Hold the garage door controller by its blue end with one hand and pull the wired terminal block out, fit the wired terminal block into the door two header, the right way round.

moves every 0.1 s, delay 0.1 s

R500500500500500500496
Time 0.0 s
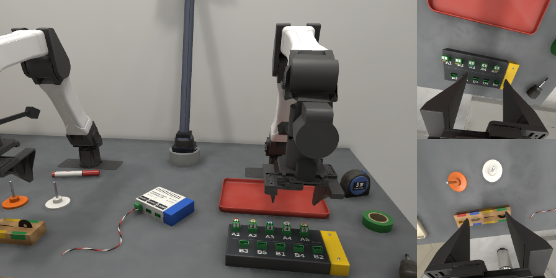C519 R394577404501600501599500487075 L541580386499600502599501488075

R506499501500501500500 L494499502499505502500
R515497504499503500493 L485497505498513505500
R525496506499506500500 L475496510497522509500
R533496508499508500492 L466494513496530512500
R537496507498508500500 L462494514496534513500
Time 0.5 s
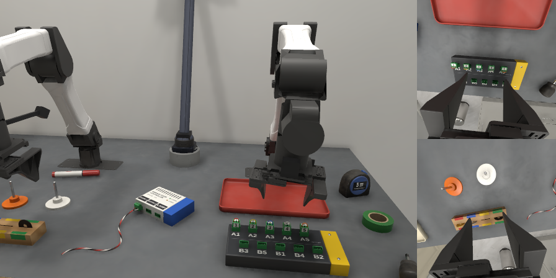C519 R401577405501600502598500482057 L534580388492600501595508469075

R537496508498509500493 L462495513496535513500
R538497508499509500500 L463497514496534514500
R538498509499509500493 L463498515496534514500
R539500509499508500500 L463501516497534514500
R538501509498509500493 L462505515499535513500
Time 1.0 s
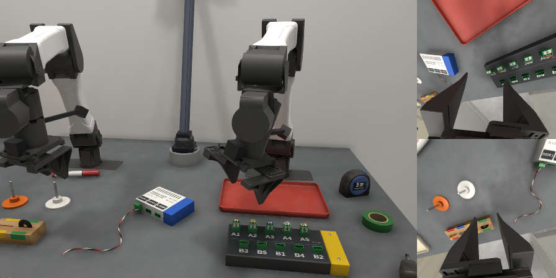C519 R419577409501600501595500468042 L517579395472596507558523422075

R538503508498509500500 L461505515499535513500
R536504508499509500500 L461503515498534513500
R536509508500509501500 L461503514497534514500
R535515508501509502500 L461506514498535514500
R533520508501508502500 L463510514498534513500
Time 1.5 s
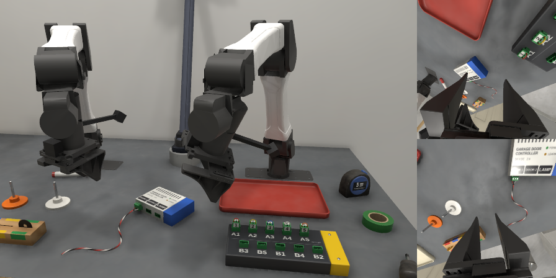C519 R437580412500600500588500453035 L499581402460589523500525403075

R532523508501508502500 L464513514498535514500
R529524509501508501500 L468514513498532513500
R525524508501507501500 L472515512498529512500
R518522506501506501500 L478514510499524509500
R512519504501505502500 L483513507500518507500
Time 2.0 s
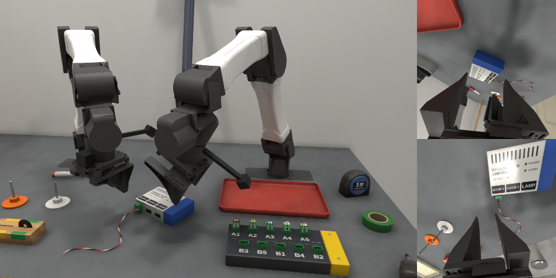C519 R452589415500600500582500442035 L484587408460582541447516417075

R507514503 L489510504500511505500
R503509502501501501500
hold
hold
R500505502
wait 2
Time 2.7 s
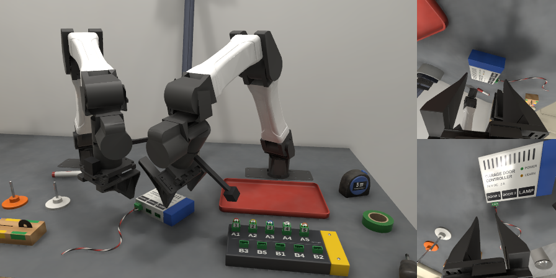C519 R454592416499600500579501439035 L481590409461580546436512424075

R501505501 L497503502
R507504498500500499500 L496507504502501500500
R514505495499501497500 L496511506503500500500
R516512497498501496500 L495515507
R514518501498501496500 L496518506
R509518503497501497500 L496517504
R506513503497501496500 L498516503502500501500
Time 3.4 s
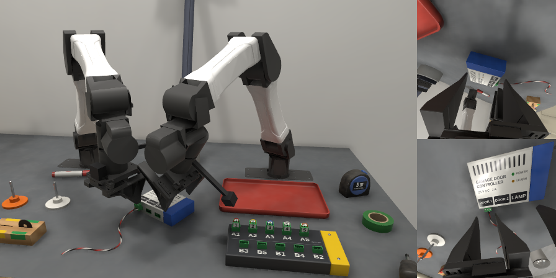C519 R459595415504600497579496439035 L480593410461580546436513424075

R504508502497501496500 L499514502
R503504502497500497500 L500512502
L500512500501501500500
L501514499500501499500
R502497500
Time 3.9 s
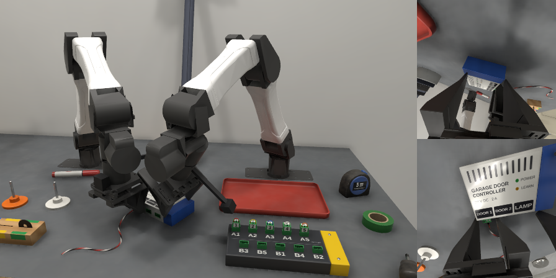C519 R460601415507600494578491438035 L480597410460579546436512424075

L501514499
hold
L502514498500501499500
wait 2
R503493499498500499493 L504521498498503497500
R503491498 L507529497496504496500
R503491498498500500500 L511541497496505493500
R503492497497500499472 L514554497497507491500
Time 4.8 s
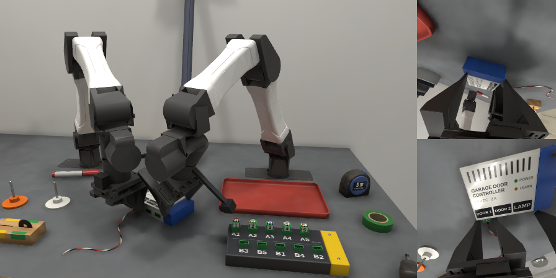C519 R460600416506600494578491438028 L480597410460580546435511425075

R503493497497500499500 L515561498497508489500
L517565498
L517566497497508488493
L516564496
hold
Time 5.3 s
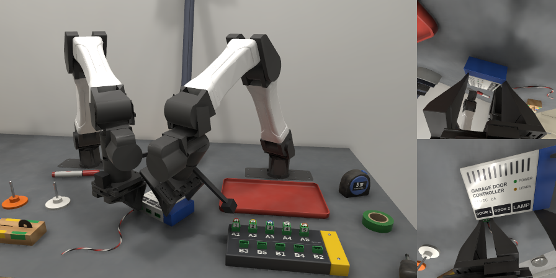C519 R460600415506600494578491438014 L480598411461579547435513425070

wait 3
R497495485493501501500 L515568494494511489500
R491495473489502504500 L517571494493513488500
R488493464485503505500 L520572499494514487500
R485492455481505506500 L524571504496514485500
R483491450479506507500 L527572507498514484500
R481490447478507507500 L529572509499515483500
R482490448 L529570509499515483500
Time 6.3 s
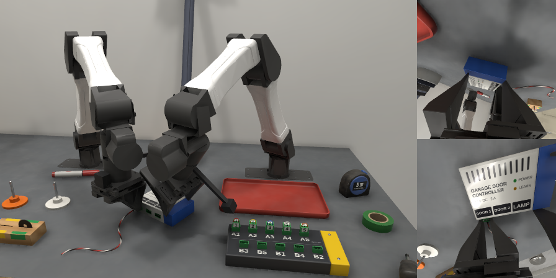C519 R459600414504600491578491438014 L481598411461579547435513425070

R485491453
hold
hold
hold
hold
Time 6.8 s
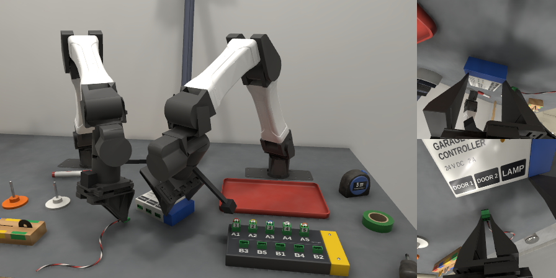C519 R454599402498597476575485435014 L481598412462579547434512426070

R504496496499499500500 L523560504497511486500
R508497498502498499500 L517550499496509489500
R509500500505497498500 L511543494495506492500
R510504504507497498500 L505533490494504495505
R512505506508497498500 L504523491495503497500
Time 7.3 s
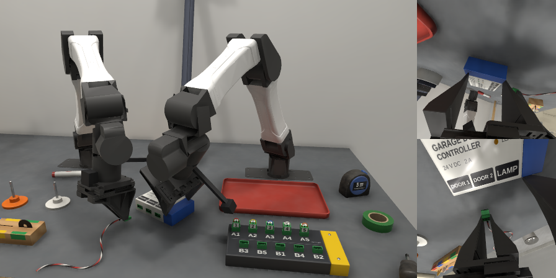C519 R456598402500597477576486436014 L480597411460579546434511426070

R513503506509496497500 L502511491496502498500
R515502506509496497500 L500500495497500500500
R514502507509496497500 L499491499498499502500
R511500507506498497500 L500488500496496507500
R507497507502499498500 L501488501494494512500
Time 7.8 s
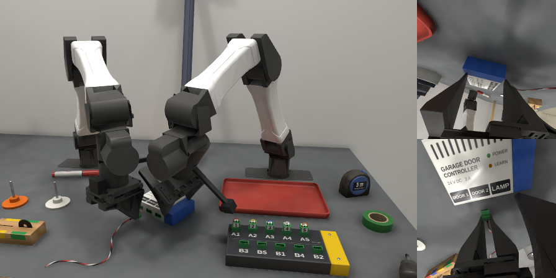C519 R462599405505599491578490439014 L480596411459579546436511424075

R506497506500500499500 L505489504496491513500
R504498507 L507493507499491511500
R503497505 L504501508496494510500
R504496503 L501507508492498509500
R504495502 L502512506494499505500
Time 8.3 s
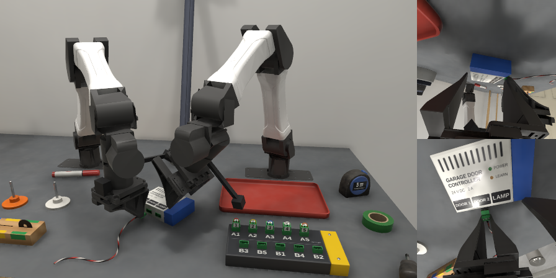C519 R463599407506600493578491438014 L482594413442573536444496418075

R503495502 L504514505500499500500
R503495502 L506515506503499496500
L510517509505499494500
L511517509
hold
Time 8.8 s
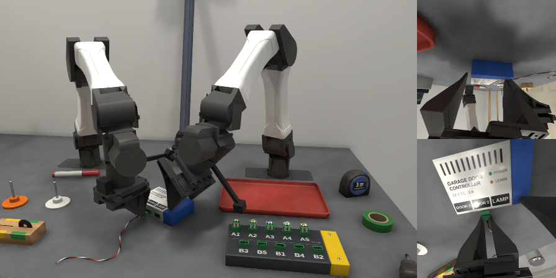C519 R464599408506600493578491439014 L482597414438572531445488418075

hold
R502496502 L519528511507498487500
R502497504500500498500 L527538513510497481500
L535544517511496477500
R503497503 L541550523513496474500
L548556527514496471500
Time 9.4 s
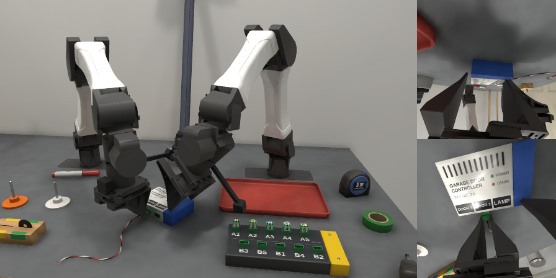C519 R464599408507600494578491439014 L482597414439572532444490417075

R503496502 L553562532516496467500
R503496503 L560566535517495464500
R503496503 L565567538517495461492
R504496503 L565565537
R504496504 L567565538518495461500
R506495508501500498500 L565563535517495462500
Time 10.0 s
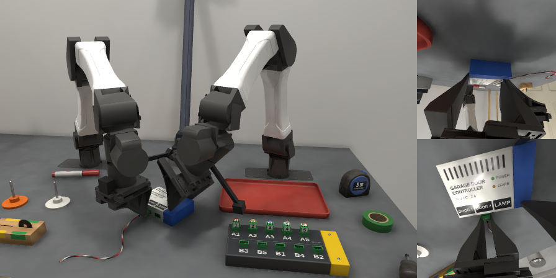C519 R465600409507600494578491438014 L483599414440573533444491418068

R507495513503499498500 L561562531516494462500
R510496520506498497500 L558562527514494464500
R512495525508497496500 L557562522512493465500
R511495525508497496500 L556562522
hold
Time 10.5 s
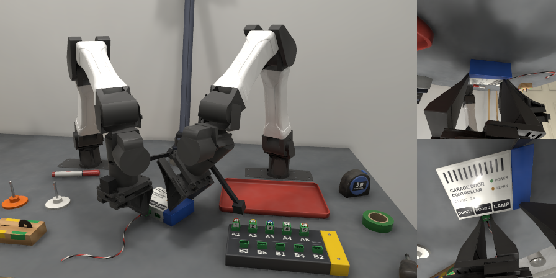C519 R466600410507600494578491438014 L482598414440573532445491417068

R510495524508497496500
hold
R511495527509497496500 L557564522512493465500
R515494538514496495500 L556567513509492465500
R520493552519495494500 L554569502504491466495
R523491563523494492500 L548567489499490469500
R525489572527493491500 L541562475493489473500
R526488578530492490500 L535559465489488476500
R527487583532491489500 L530555456485488478500
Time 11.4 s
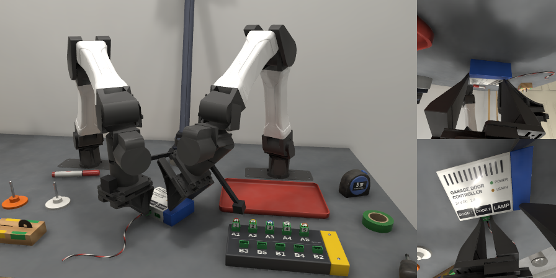C519 R467599411508600495577491437014 L482598413439573531445490417068

R529485589535491488500 L524551447482487481506
R530483594537491488500 L519548439478487483500
R529482594538492488500 L516545434476486484500
R530482596539492488500 L514544431475486485500
R530482595539493488500 L514543430475486486500
R529482592538494488500 L515544433476486485500
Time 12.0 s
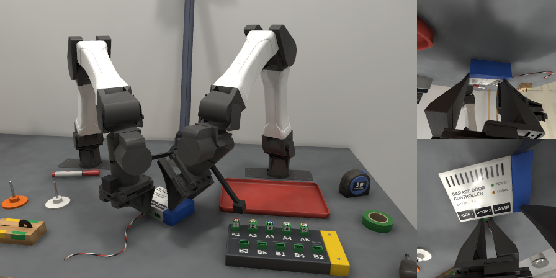C519 R468599413509599496577490437014 L482598412439573531445489417067

R527486584534494489500 L522550448481488482500
R524490574531493490500 L530556465488489477500
R521493564527493492500 L538563483495490473500
R519495554523494493500 L546568498501491469500
R516497545520495495500 L551569508505492467500
R513499537516495496500 L556568517509493465500
R509501528512496497500 L560567526513493463500
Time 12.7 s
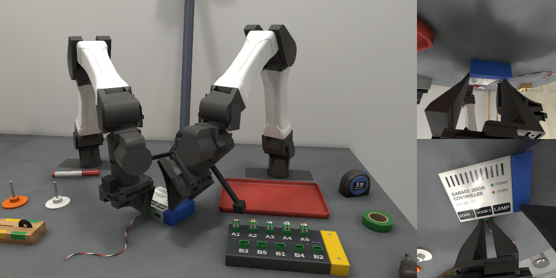C519 R467600412508600496577492436014 L482598413440573532445490417067

R506502518508497499500 L563565534516494462500
R499504502502499501500 L565561540518495461500
R493504487496501504500 L567558546520495461500
R491504483494502504500 L568556548521496461500
R492503482493502504500 L568555549
R493503483 L568555549
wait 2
R495502486494501503500 L560550542519496465510
R497501488495501502500 L552544535516496470500
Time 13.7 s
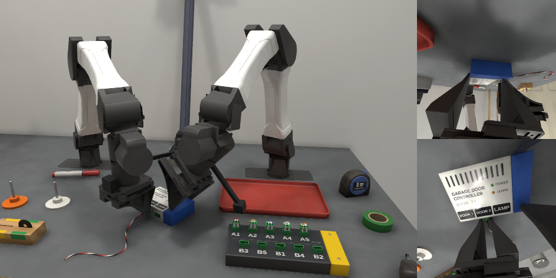C519 R466600410506600495576492436014 L483598415440573533444491418066

R499500491497500501500 L543540526512497474500
R500499494498500500500 L534535519509497479500
R501498496499499500500 L527529512506498483500
R502498498499499499522 L518521506503498488500
R502498498 L509511502501499493500
R501498498 L503500497499500498500
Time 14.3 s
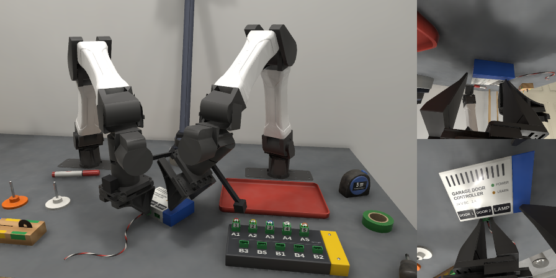C519 R466600411507600495577492436021 L482597414439572532444489418075

R497496501500500500500 L502491495497500501500
R494492503 L503483495497500502500
R494481502499500499500 L505476494
R494468499 L507470492
R490459499498500499500 L510466489
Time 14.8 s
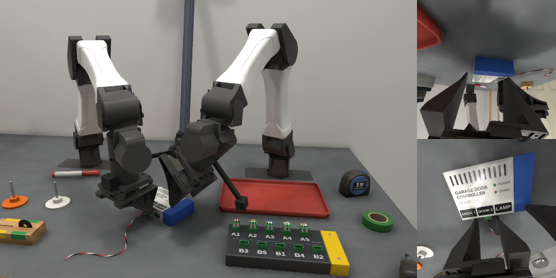C519 R465598411507600495577492436036 L483593413438572532444488418075

R485455502 L514465488
R479461508498500499500 L516470488
R477469512499500500500 L515477489501500501500
R479479511 L513481491
R483486510 L508485492
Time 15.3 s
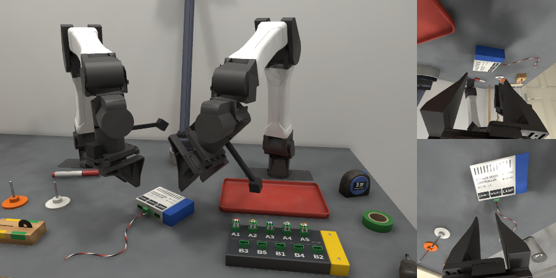C519 R457581414506600494577491436036 L490581408438572531444487418075

R489492506 L504493495
L501497498
hold
hold
hold
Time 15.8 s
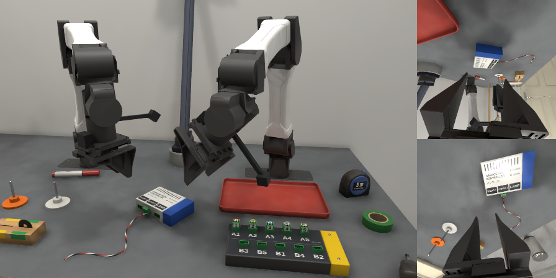C519 R453578416506600495577492436036 L493577407438572531444487418075

hold
hold
R497498502500500500500
hold
hold
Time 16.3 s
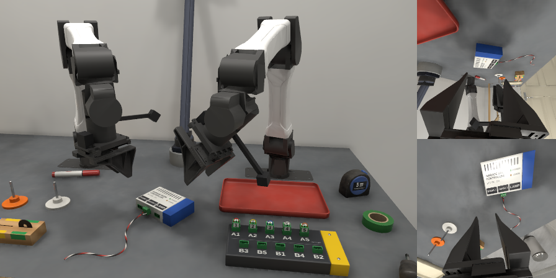C519 R453578416506600495577492436036 L493577407438572531444487418075

done
